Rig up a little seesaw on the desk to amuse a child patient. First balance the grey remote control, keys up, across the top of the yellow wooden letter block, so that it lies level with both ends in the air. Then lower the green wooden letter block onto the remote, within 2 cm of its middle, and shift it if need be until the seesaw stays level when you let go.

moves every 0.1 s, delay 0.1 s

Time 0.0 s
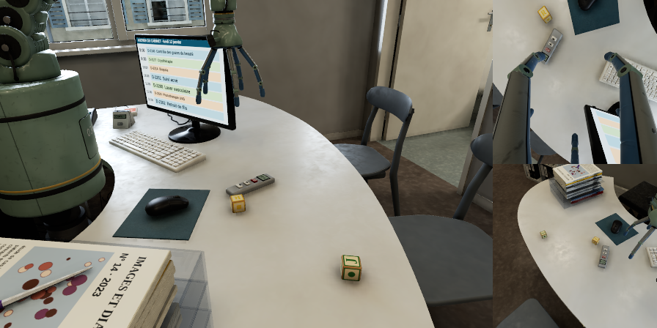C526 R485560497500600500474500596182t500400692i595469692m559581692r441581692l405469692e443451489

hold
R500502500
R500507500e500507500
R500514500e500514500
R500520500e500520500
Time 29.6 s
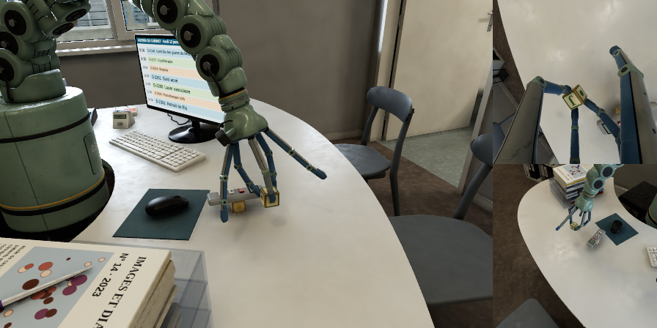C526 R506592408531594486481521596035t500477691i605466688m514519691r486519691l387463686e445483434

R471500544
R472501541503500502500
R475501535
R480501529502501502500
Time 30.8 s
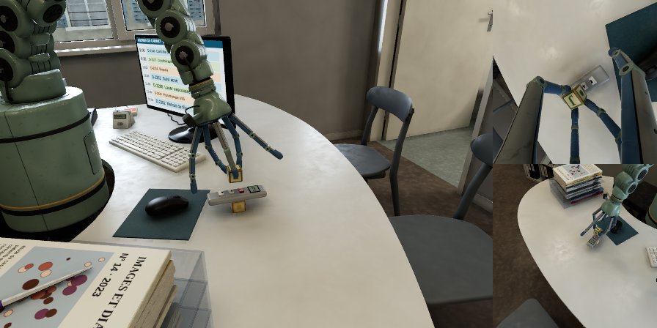C526 R489592432529595488482517597035t500477691i603466689m514519691r486519691l387463686e438473448

R501506500500499500500
R501513500500498499500
R501515500
R500513500501499499500
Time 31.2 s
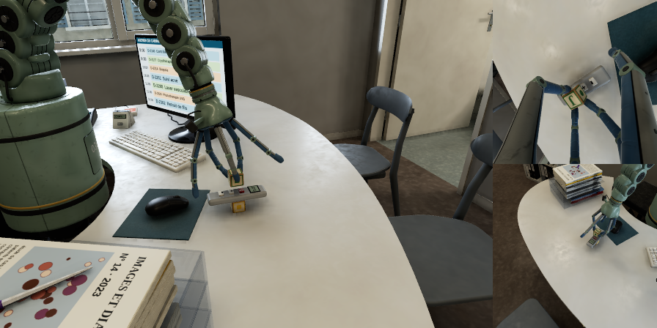C526 R490596432530595489481517597035t500477691i603466689m514519691r486519691l387463686e440476447

R500510500501499499500
R500507500500499499500
R500503500500499499500
hold
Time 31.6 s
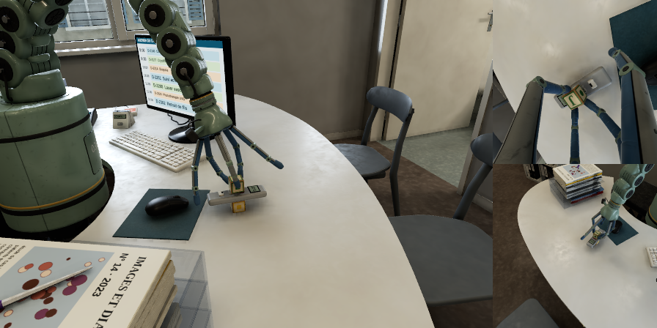C526 R490599432531595490479517596035t500477691i603466689m514519691r486519691l387463686e440479446

hold
hold
Rt500506498m497496499r503496498l497499498
Rt500501500m500500501r500500501l499500500
Rt500499500m501501500r499501500
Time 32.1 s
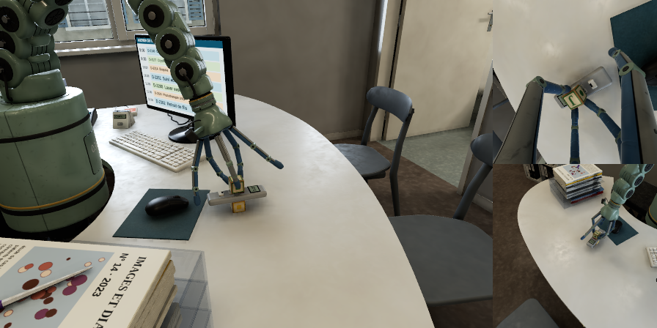C526 R490599432531595490479517596037t500476691i603466689m515520691r486520691l388464686e440479446

Rt500499500r499501500
Rt500498499m501502499r499502499
Rt500497500i502499499m502502500r498502500l499500499
Rt500494500i517495491m503505500r497504500l487496491
Ri524492486l486495490
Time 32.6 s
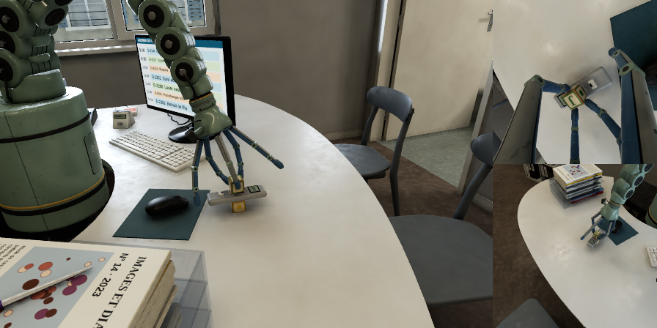C526 R490600432531595490479517596043t500472691i605466688m516522691r484522691l386463685e440479446

Ri523493485l487496490
Ri516495488r499501500l493498494
R500497500i510497492
R500490500i506498495l493498494
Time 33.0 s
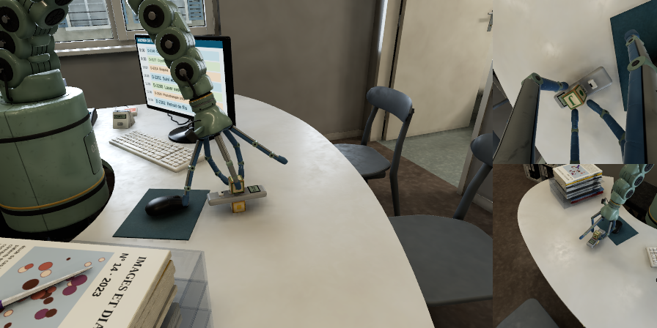C526 R490599432531595490479517596051t500468691i633457670m519526691r482525691l374459677e440479446

R499482500t500494500i503499497m504505500r496505500l494498495
R498476501t500488500m507509500r493510500
R495470502t500484500m509513500r491513500l495498495
R490465503t500484500i501500499m510514500r490514500l495498495
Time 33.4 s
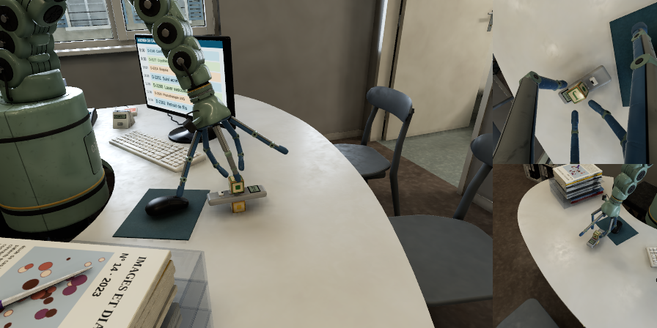C526 R489591433532594490479517596069t500459691i637455666m524533691r476533691l371458674e436471446

R487462504t500484500m510514500r490514500l494498495
R485465505t500484500m510514500r490514500l494498494
R487469504t500484500m510514500r490514500l494498495
R488475503t500484500m510514500r490514500l494498494
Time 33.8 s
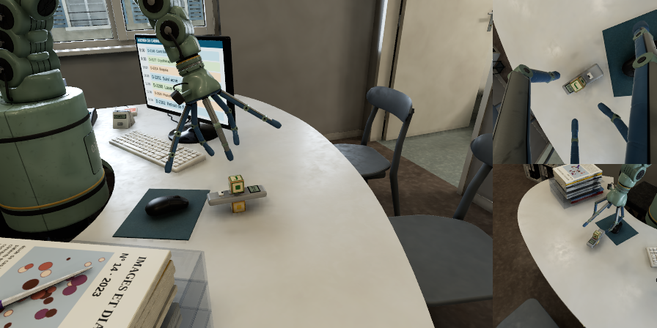C526 R483575434532594490479517596114t500437691i638455665m537551691r463551691l368457671e426458448

R492483502t500483500m510514500r490514500
R496493502t500485500m510513500r490513500l497499497
Rt500488500m510513500r490513500l497499497
Rt500485500m510513500r490513500l495498495
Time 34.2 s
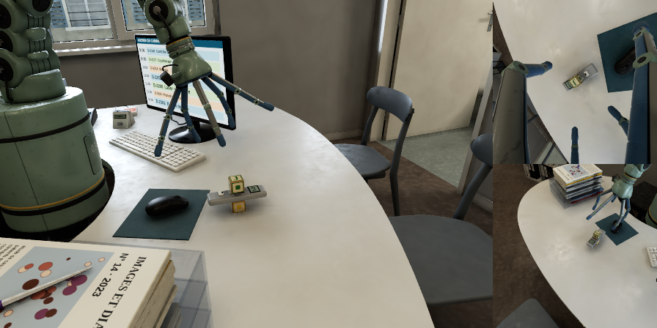C526 R480569435531594490479517596159t500415692i638455665m550569692r450569692l365456669e422455449

Rt500485500m507509500r493509500
Rt500492500
hold
hold
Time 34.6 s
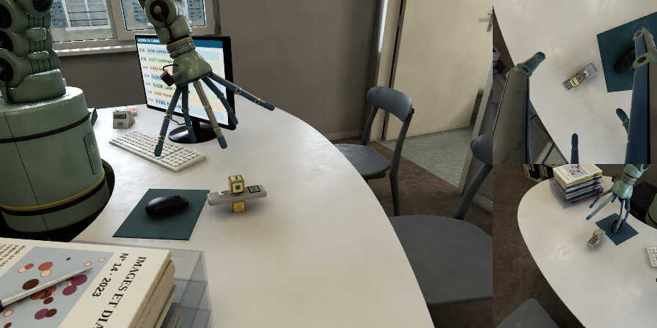C526 R480569435531595490479517596182t500399692i638455665m559581691r441581692l364456668e423455449

Rl496499496
hold
hold
hold
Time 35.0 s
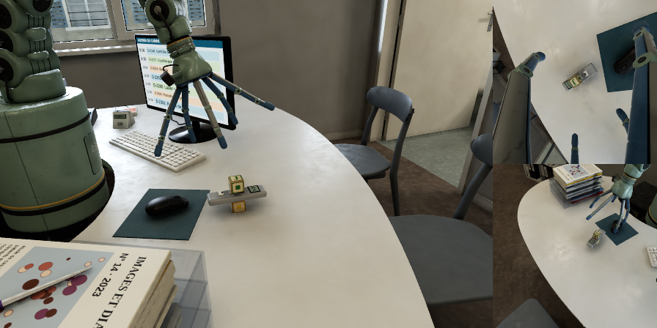C526 R480570435531595490479517596182t500400692i638455665m559581691r441581692l364456668e423455449

hold
hold
hold
hold
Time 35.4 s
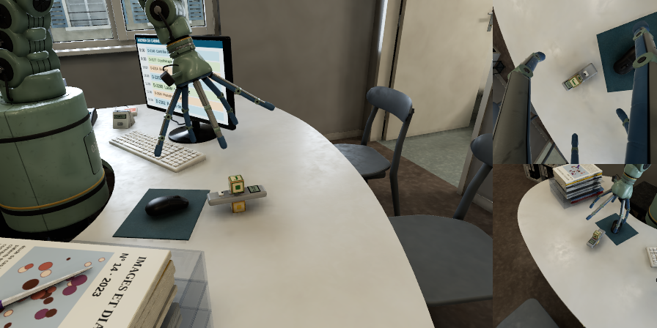C526 R480570435531595490479517596182t500400692i638455665m559581691r441581692l364456668e423455449

done
